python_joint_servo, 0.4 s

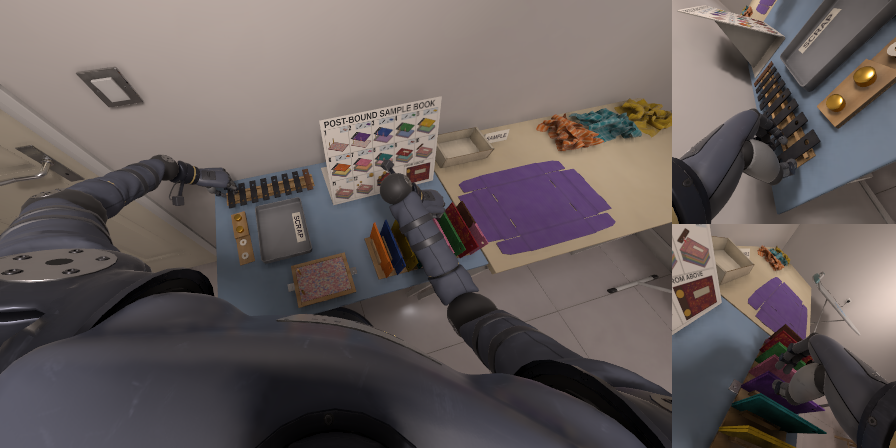R joints 23 6 -40 91 -29 -113 85, 508 -168 130, 0 -18 -98, 48 -86 16, 16, tips 15 32 124, 23 62 125, 6 63 125, -10 40 66, -22 39 60. L joints 36 60 -63 46 134 -51 -112, 489 520 36, 15 8 -99, -48 88 0, 15, tips 15 -26 124, 15 -68 125, 6 -44 73, -10 -41 65, -21 -39 59. Torso joints 844. Base. Head 13 63. Camera 112 15 735, 44 11 -89, 23 -97 0
right.servo_j([0.400, 0.104, -0.700, 1.587, -0.507, -1.973, 1.476])
right.gripper.move(0.016)
right.move_thumb(0.015, 0.032, 0.124)
right.move_index(0.023, 0.062, 0.125)
right.move_middle(0.006, 0.063, 0.125)
right.move_ring(-0.010, 0.040, 0.066)
right.move_little(-0.022, 0.039, 0.060)
left.servo_j([0.624, 1.041, -1.108, 0.809, 2.338, -0.886, -1.953])
left.gripper.move(0.015)
left.move_thumb(0.015, -0.026, 0.124)
left.move_index(0.015, -0.068, 0.125)
left.move_middle(0.006, -0.044, 0.073)
left.move_ring(-0.010, -0.041, 0.065)
left.move_little(-0.021, -0.039, 0.059)
torso.move(0.844)
base.move(0.000, 0.000, 0.000)
head.move(0.234, 1.100)

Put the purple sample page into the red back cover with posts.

right.servo_j([0.379, 0.096, -0.700, 1.526, -0.512, -1.910, 1.517])
right.move_index(0.023, 0.063, 0.126)
right.move_ring(-0.010, 0.040, 0.065)
right.move_little(-0.021, 0.039, 0.060)
left.servo_j([0.613, 0.990, -1.091, 0.733, 2.341, -0.898, -1.999])
left.gripper.move(0.011)
left.move_thumb(0.015, -0.028, 0.124)
left.move_index(0.015, -0.066, 0.124)
left.move_ring(-0.010, -0.041, 0.064)
